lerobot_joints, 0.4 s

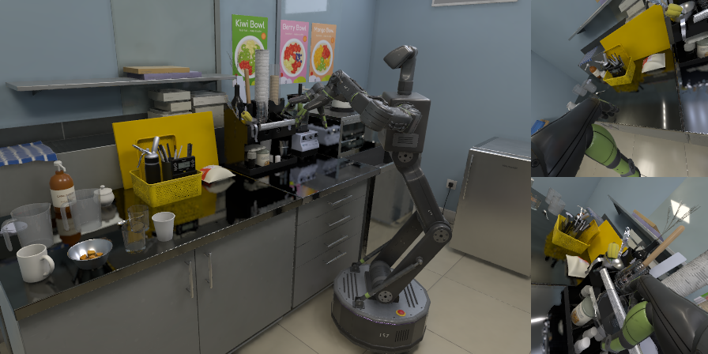R joints 80 69 -68 104 62 -54 27, 577 -333 330, 33 -2 -94, 93 21 32, 59, tips 15 -3 124, 15 97 126, 6 44 66, -10 41 59, -22 41 53. L joints 108 62 -78 125 80 -91 61, 427 227 391, 0 0 -100, -100 0 0, 96, tips 15 12 123, 21 -106 124, 4 -106 125, -13 -107 122, -28 -104 102. Torso joints 478. Base. Camera 368 1800 707, 15 -93 -33, -99 -17 2
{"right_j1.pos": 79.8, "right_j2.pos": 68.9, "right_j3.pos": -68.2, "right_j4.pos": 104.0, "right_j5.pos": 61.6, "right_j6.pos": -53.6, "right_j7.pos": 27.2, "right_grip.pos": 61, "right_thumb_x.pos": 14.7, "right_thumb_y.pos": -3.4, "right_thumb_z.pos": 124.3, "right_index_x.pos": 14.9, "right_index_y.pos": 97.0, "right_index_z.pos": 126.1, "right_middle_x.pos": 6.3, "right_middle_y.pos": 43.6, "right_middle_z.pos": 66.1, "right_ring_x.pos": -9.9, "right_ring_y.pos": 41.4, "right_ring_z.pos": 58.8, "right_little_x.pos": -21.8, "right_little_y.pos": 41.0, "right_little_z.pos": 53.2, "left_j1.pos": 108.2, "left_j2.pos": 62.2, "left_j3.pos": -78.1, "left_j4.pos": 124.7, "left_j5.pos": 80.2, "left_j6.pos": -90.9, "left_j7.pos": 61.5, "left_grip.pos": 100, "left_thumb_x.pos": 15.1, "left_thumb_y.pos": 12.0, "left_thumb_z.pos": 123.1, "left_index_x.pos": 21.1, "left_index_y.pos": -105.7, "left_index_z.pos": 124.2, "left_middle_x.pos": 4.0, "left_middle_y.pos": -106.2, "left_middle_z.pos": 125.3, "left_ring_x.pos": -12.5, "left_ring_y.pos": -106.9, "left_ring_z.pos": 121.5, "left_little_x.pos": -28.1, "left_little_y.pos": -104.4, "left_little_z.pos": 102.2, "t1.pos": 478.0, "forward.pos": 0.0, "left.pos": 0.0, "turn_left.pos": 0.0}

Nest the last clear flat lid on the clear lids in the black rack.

{"right_j1.pos": 86.4, "right_j2.pos": 54.6, "right_j3.pos": -68.0, "right_j4.pos": 73.2, "right_j5.pos": 70.8, "right_j6.pos": -62.0, "right_j7.pos": 6.7, "right_grip.pos": 46, "right_thumb_x.pos": 14.5, "right_thumb_y.pos": 3.0, "right_thumb_z.pos": 125.3, "right_index_x.pos": 14.3, "right_index_y.pos": 91.1, "right_index_z.pos": 126.5, "right_middle_x.pos": 6.3, "right_middle_y.pos": 43.6, "right_middle_z.pos": 66.0, "right_ring_x.pos": -10.1, "right_ring_y.pos": 40.7, "right_ring_z.pos": 59.6, "right_little_x.pos": -21.5, "right_little_y.pos": 41.1, "right_little_z.pos": 53.0, "left_j1.pos": 108.2, "left_j2.pos": 62.3, "left_j3.pos": -78.0, "left_j4.pos": 124.8, "left_j5.pos": 80.2, "left_j6.pos": -90.9, "left_j7.pos": 61.6, "left_grip.pos": 100, "left_thumb_x.pos": 15.1, "left_thumb_y.pos": 12.0, "left_thumb_z.pos": 123.1, "left_index_x.pos": 21.1, "left_index_y.pos": -105.7, "left_index_z.pos": 124.2, "left_middle_x.pos": 4.0, "left_middle_y.pos": -106.2, "left_middle_z.pos": 125.3, "left_ring_x.pos": -12.5, "left_ring_y.pos": -106.9, "left_ring_z.pos": 121.6, "left_little_x.pos": -28.1, "left_little_y.pos": -104.4, "left_little_z.pos": 102.2, "t1.pos": 478.0, "forward.pos": 0.2, "left.pos": 0.0, "turn_left.pos": 0.0}
